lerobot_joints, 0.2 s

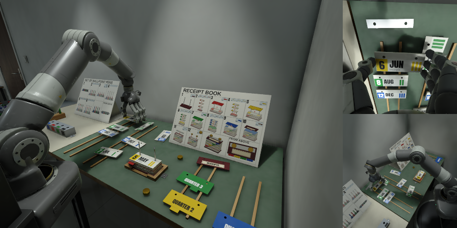R joints 15 45 11 73 -30 74 96, 717 -101 55, 0 -1 -100, -50 -87 1, 121, tips 0 -73 176, 30 71 179, 0 71 178, -30 71 179. Torso joints 623. Base. Camera -286 -436 449, 93 7 -35, 7 -100 -3
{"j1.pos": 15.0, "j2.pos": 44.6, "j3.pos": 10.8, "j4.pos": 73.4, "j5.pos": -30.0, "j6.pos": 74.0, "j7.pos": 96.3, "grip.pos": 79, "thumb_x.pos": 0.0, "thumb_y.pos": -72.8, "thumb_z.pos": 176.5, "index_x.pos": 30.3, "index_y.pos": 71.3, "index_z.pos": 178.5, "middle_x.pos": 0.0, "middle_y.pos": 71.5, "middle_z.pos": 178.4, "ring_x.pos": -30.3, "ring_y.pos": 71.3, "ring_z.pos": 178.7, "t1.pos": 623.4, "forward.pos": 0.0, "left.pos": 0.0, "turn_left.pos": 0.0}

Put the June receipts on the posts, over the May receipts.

{"j1.pos": 18.3, "j2.pos": 37.1, "j3.pos": 10.8, "j4.pos": 83.8, "j5.pos": -27.9, "j6.pos": 70.7, "j7.pos": 95.0, "grip.pos": 70, "thumb_x.pos": 0.0, "thumb_y.pos": -65.3, "thumb_z.pos": 177.5, "index_x.pos": 30.3, "index_y.pos": 67.3, "index_z.pos": 179.3, "middle_x.pos": 0.0, "middle_y.pos": 68.0, "middle_z.pos": 178.6, "ring_x.pos": -30.3, "ring_y.pos": 68.9, "ring_z.pos": 178.5, "t1.pos": 623.4, "forward.pos": 0.1, "left.pos": 0.0, "turn_left.pos": 0.0}
